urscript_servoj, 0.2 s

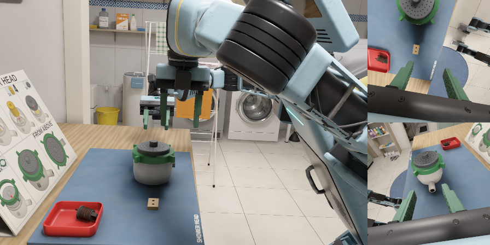R joints -55 126 81 89 157 -62 97, 541 -169 965, -10 90 -42, 99 11 0, 52. L joints 155 30 -98 104 -61 93 -12, 450 112 1058, 0 0 -100, -99 -10 -1, 60. Torso joints 344. Base. Camera 403 846 1254, 5 -96 -26, -100 -7 6
servoj([-0.9677, 2.1958, 1.4212, 1.5509, 2.7411, -1.0872, 1.6888]) # right
rq_move(133) # right
servoj([2.6966, 0.5289, -1.7051, 1.8080, -1.0568, 1.6184, -0.2120]) # left
rq_move(115) # left
set_torso([0.344])
set_base([0.000, 0.000, 0.0000])

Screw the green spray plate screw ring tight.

halt
